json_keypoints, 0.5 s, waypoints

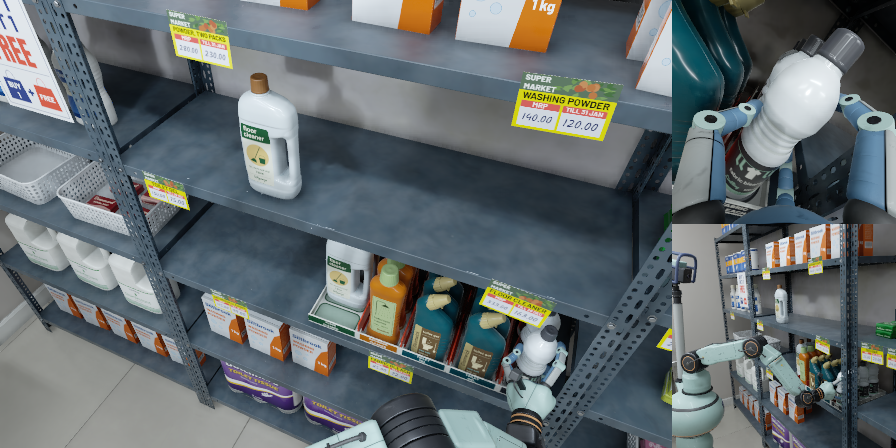R 635 -457 125, 100 0 2, 0 -100 3, 82, tips 0 -35 148, 49 34 147, -44 29 148. Base. Camera -69 -286 1071, 66 30 -69, 41 -91 0
{"arm": {"points": [515.1, -456.8, 122.8, 635.0, -405.5, 123.4, 635.2, -507.5, 126.4], "thumb": [0.0, -34.9, 147.7], "index": [48.6, 34.1, 147.4], "middle": [-44.0, 29.2, 148.0]}, "base": [0.0, 0.0, 0.000]}

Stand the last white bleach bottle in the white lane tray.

{"arm": {"points": [515.2, -456.2, 126.4, 635.4, -413.1, 126.8, 635.0, -500.2, 129.6], "thumb": [0.0, -5.3, 136.2], "index": [32.0, 17.5, 147.4], "middle": [-29.7, 8.4, 145.0]}, "base": [-0.9, 0.9, 0.001]}
